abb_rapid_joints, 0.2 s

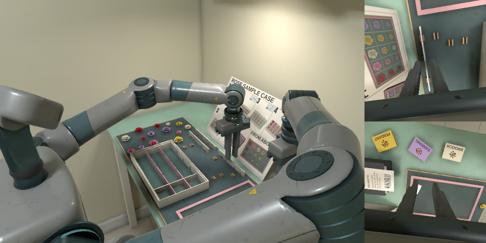R joints 131 36 -126 92 -58 81 -39, 627 -257 172, 0 0 -100, -99 13 0, 34. L joints 101 13 -98 66 -78 89 -46, 724 55 62, 0 0 -100, -99 14 0, 22. Torso joints 529. Base. Camera 76 -582 727, 48 73 -49, 82 -57 -5
T_ROB_R: MoveAbsJ [130.9,35.6,-125.7,92.0,-58.1,80.9,-38.8], vmax, fine, tool0;
T_ROB_R: g_MoveTo 33.7;
T_ROB_L: MoveAbsJ [101.0,12.7,-97.9,65.7,-77.9,89.3,-45.7], vmax, fine, tool0;
T_ROB_L: g_MoveTo 22.1;
Set_torso [528.9];
Set_base [0.0,0.0,0.0];

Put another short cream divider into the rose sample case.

T_ROB_L: MoveAbsJ [100.9,12.8,-98.0,65.9,-78.3,89.0,-45.9], vmax, fine, tool0;
